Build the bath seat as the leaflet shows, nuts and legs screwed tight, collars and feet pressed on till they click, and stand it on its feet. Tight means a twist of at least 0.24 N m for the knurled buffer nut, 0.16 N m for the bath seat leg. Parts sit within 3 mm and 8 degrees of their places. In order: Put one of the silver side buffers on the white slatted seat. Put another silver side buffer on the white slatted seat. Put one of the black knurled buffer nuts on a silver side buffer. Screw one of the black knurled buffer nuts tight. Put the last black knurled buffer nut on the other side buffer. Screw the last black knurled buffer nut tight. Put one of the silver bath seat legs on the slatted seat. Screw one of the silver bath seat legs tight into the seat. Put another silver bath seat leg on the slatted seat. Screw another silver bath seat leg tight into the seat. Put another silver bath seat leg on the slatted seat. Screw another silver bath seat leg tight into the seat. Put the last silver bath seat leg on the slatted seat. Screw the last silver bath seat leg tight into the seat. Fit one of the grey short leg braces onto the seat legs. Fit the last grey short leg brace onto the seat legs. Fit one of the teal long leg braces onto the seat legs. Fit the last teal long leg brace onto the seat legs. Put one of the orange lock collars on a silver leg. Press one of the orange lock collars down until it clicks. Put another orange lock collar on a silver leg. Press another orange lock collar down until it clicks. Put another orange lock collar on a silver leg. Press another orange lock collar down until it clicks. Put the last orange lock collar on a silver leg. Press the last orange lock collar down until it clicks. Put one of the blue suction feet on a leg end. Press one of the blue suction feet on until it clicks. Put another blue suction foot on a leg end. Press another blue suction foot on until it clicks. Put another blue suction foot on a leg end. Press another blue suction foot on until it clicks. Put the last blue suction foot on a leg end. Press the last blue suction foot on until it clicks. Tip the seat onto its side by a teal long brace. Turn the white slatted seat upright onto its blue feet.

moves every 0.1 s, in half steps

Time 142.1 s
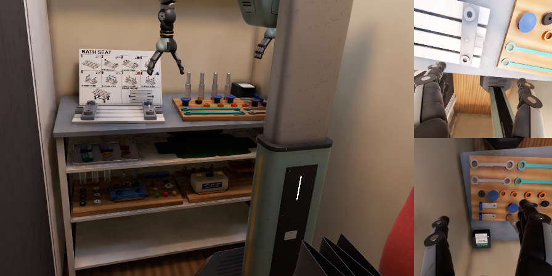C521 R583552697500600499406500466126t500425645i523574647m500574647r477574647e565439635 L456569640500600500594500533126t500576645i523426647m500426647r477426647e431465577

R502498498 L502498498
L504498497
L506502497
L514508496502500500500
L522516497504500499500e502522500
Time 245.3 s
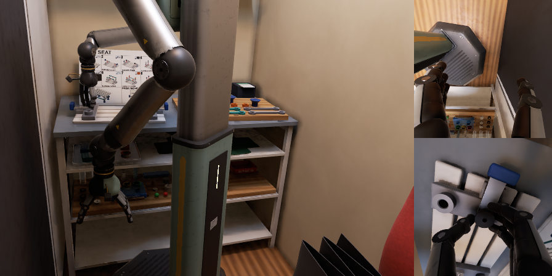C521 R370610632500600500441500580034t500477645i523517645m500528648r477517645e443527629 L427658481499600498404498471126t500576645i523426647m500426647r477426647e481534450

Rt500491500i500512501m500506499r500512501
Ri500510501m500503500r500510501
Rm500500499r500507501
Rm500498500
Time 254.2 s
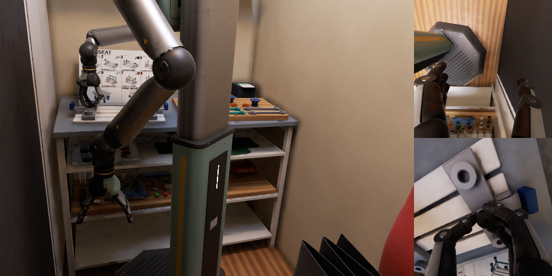C521 R371610632499600500401499516032t500481644i523509643m500530648r477512644e444524632 L427658481499600498404498471126t500576645i523426647m500426647r477426647e481534450

Rt500497500i500505501m500503500r500504500
Rt500491500i500514502m500506499r500513501
Rt500488501i500524503m500509499r500520502
Rt500488501i500528503m500509499r500525503
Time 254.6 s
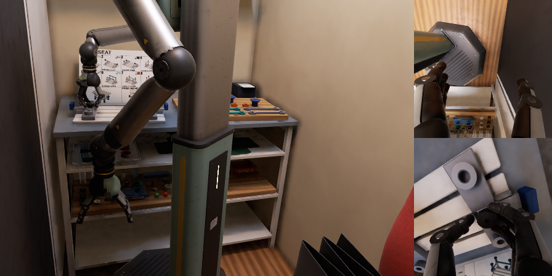C521 R371610632499600500401499516046t500473644i523524645m500536647r477525645e444524632 L428658481499600498404498471126t500576645i523426647m500426647r477426647e481534450

Ri500520502m500504500r500518502
Ri500506501m500499500r500505501
Ri500498500m500496500r500497500
Ri500495500m500496500
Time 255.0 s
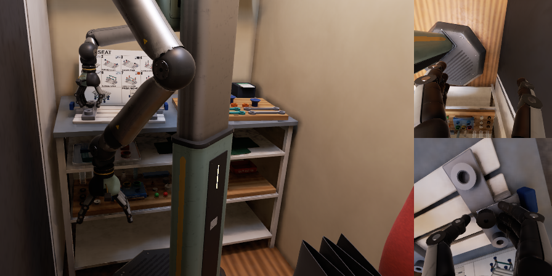C521 R371610632499600500401499516052t500467645i523535646m500537647r477534647e444524632 L427658481499600498404498471126t500576645i523426647m500426647r477426647e481534450

Rm500496500
R502498500m500497500
R502492500m500497500
R500472500
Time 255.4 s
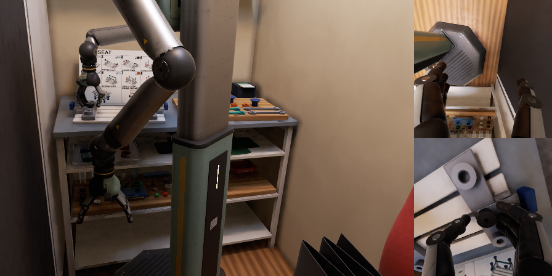C521 R371609632499600500401499516049t500467645i523532646m500534647r477532646e444524632 L427658481499600498404498471126t500576645i523426647m500426647r477426647e481534450

R505450503m500498500e489460532
R527442516502508500500e509430569
R557446528500518498500e533426586
R589460539498526498500e564440587
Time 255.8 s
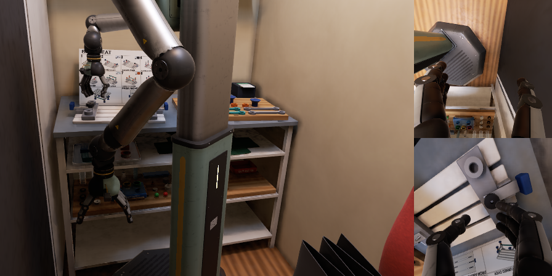C521 R379598636499600501403499524048t500467645i523532646m500532647r477532646e447513645 L427658481499600498404498471126t500576645i523426647m500426647r477426647e481534450

R611472550500532498500e590444585
R622484554500534500500e599442578
R622492556498534500500e601436567
R622498554498534498500e603444553
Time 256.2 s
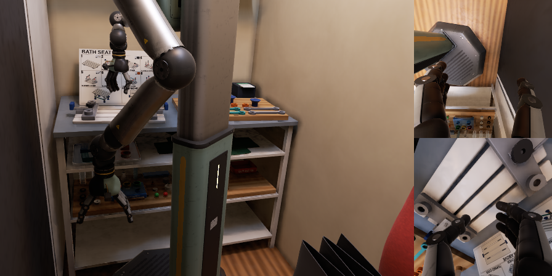C521 R404595648500600501412499547048t500467645i523532646m500532647r477532646e468500662 L428658481499600498404498471126t500576645i523426647m500426647r477426647e481534450

R619498550498534498500e607462536
R619498550498534500500
R620498554500534500500
R620498554500534500500
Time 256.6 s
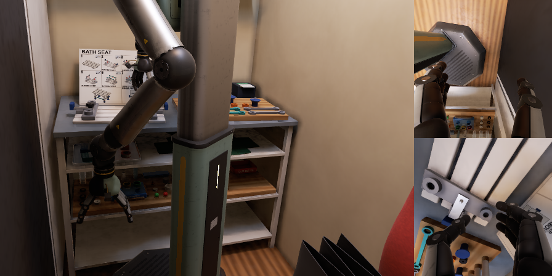C521 R430595660500600500427500568048t500467645i523532646m500532647r477532646e493493668 L428658481499600498404498471126t500576645i523426647m500426647r477426647e481534450

R617498551500534500500
R615498551500534500500
R615496551500534500500
R619496552500534500500
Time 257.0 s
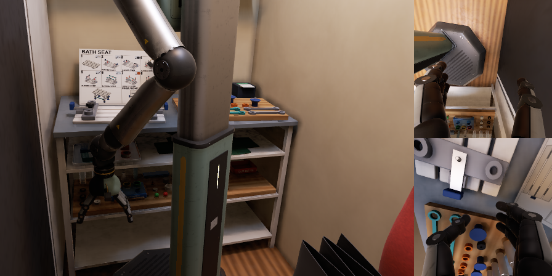C521 R455595672500600500447500585048t500467645i523532646m500532647r477532646e516486667 L428658481499600498404498471126t500576645i523426647m500426647r477426647e481534450

R617498551500534500500
R617500551500534500500
R613504551502534500500
R607510548502530500500
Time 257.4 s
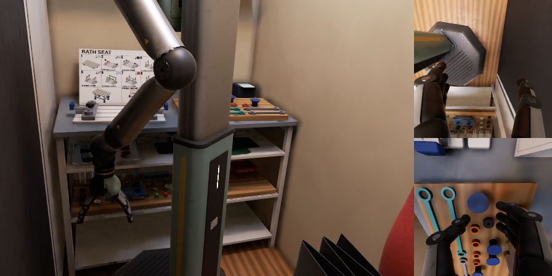C521 R481596684500600500471500596048t500467645i523532646m500532647r477532646e532477662 L428658481499600498404498471126t500576645i523426647m500426647r477426647e481534450

R593518540500526500500
R569526530500520500500
R541530518500512500500
R513518506
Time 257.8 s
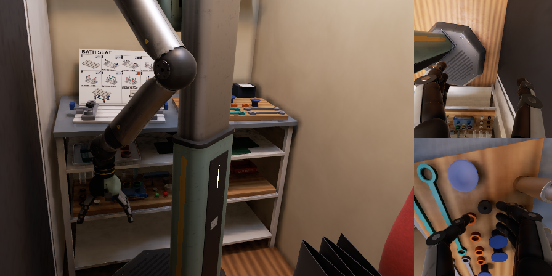C521 R494602691500600499483501599048t500467645i523532646m500532647r477532646e535475660 L428658481499600498404498471126t500576645i523426647m500426647r477426647e481534450

R504506499
R500498498502500500500
hold
R500498498
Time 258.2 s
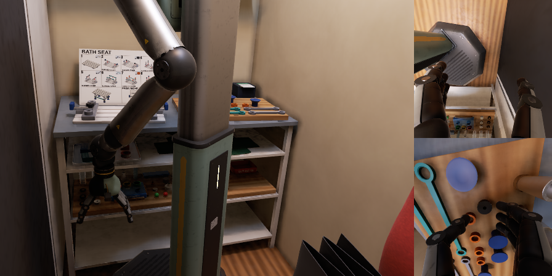C521 R494602691500600500483500599048t500467645i523532646m500532647r477532646e535475660 L428658481499600498404498471126t500576645i523426647m500426647r477426647e481534450

R500514500
R500530502
R500538502
R498538500
